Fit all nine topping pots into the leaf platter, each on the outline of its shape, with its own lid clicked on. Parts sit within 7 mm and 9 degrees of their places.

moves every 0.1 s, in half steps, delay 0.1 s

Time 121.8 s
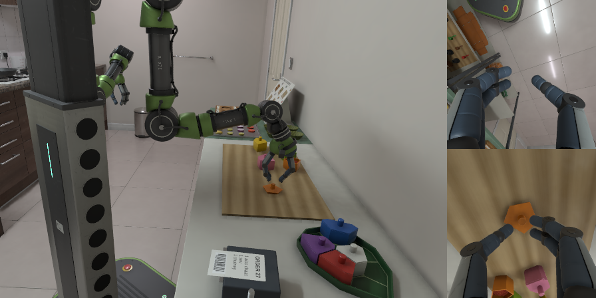C521 R551618488490599501402490514023t500480646i512519647m488519647e454570477 L373589628509599496412510547031t500525646i512476646m488476646e369570546

R498532498t500505500i500495500m500495500
R498520498500500500500t500505500i500495500m500495500
Rt500505500i500495500m500495500
Rt500505500i500495500m500495500
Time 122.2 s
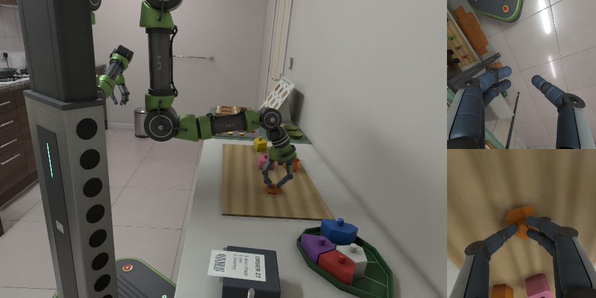C521 R551623487489599501402489514012t500485646i512514647m488514647e454570477 L373589628509599496412510547031t500525646i512476646m488476646e369570546

Rt500505500i500495500m500494500
Rt500501500i500494500m500497500
Rt500503499i500498499m500498499
Rt500507497i500496498m500495498
Rt500511495i500494496m500493496
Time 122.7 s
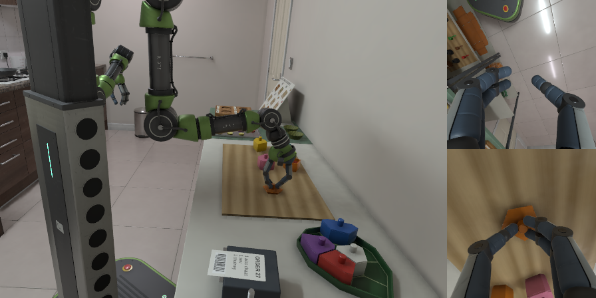C521 R551623487490599501402489514007t500487646i512511647m488511647e454570477 L373589628509599496412510547031t500525646i512476646m488476646e369570546

Rt500509496i500494497m500493497
Ri500493497m500493497
Rt500508497m500492497
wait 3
R498500500t500509497
